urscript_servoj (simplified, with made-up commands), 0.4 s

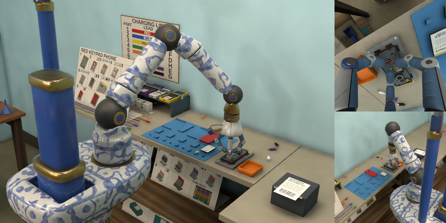R joints 8 40 -32 105 31 43 -89, 460 -246 38, 1 0 -100, 85 53 0, 22, tips 0 -19 133, 16 9 133, -16 9 133. Torso joints 511. Base. Camera -786 -1014 838, 69 61 -39, 66 -75 0
servoj([0.1312, 0.7055, -0.5626, 1.8266, 0.5387, 0.7507, -1.5482])
rq_move(216)
set_thumb([0.000, -0.019, 0.133])
set_index([0.016, 0.009, 0.133])
set_middle([-0.016, 0.009, 0.133])
set_torso([0.511])
set_base([0.000, 0.000, 0.0000])

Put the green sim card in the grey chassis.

servoj([0.1399, 0.5891, -0.4171, 1.9675, 0.3912, 0.6581, -1.9353])
rq_move(213)
set_thumb([0.000, -0.020, 0.133])
set_index([0.017, 0.010, 0.133])
set_middle([-0.017, 0.010, 0.133])
set_base([0.000, 0.000, -0.0001])
